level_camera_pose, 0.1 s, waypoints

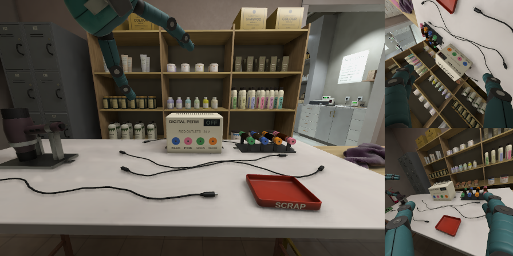R 351 -17 174, -44 7 89, 88 24 42, 126, tips 0 -75 146, 12 74 147, -12 74 147. L -68 -57 286, 40 59 70, -74 66 -14, 126, tips 0 75 145, 12 -74 147, -12 -74 147. Base. Head 9 12. Camera 232, 0 22 98, 100 0 0
R588496294456507589588524542126t500500500i500500500m500500500 L483486322540559570426566486126t500500500i500500500m500500500 B500500500 E500500

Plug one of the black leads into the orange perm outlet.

R588496293456507589588524541126 L477490319528568568423558474126
